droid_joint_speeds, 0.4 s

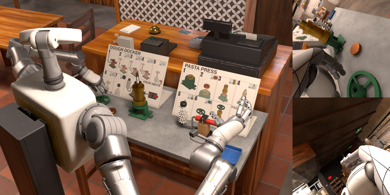R joints -33 53 37 127 -114 1 -109, 452 -435 448, 79 62 2, 55 -71 43, 104, tips 9 -10 133, 25 112 135, 7 113 135, -11 113 131. L joints 41 83 -65 90 135 -36 -101, 574 492 72, 34 3 -94, -20 98 -4, 49, tips 13 -18 134, 26 -83 136, 7 -84 135, -11 -43 71. Torso joints 809. Base. Camera -427 -936 1174, 57 59 -56, 69 -72 -6

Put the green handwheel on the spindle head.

[0.00, 0.00, 0.00, 0.00, 0.00, 0.00, 0.00, 0.00, 0.000, 0.000, 0.000, 0.000, 0.000, 0.000, 0.000, 0.000, 0.000, 0.000, 0.000, 0.000, -0.07, -0.16, -0.01, -0.19, 0.04, 0.01, -0.16, 0.56, 0.001, -0.012, -0.002, -0.001, 0.008, -0.001, 0.000, 0.006, -0.001, 0.000, 0.000, 0.000, 0.000, 0.000, 0.000, 0.000]
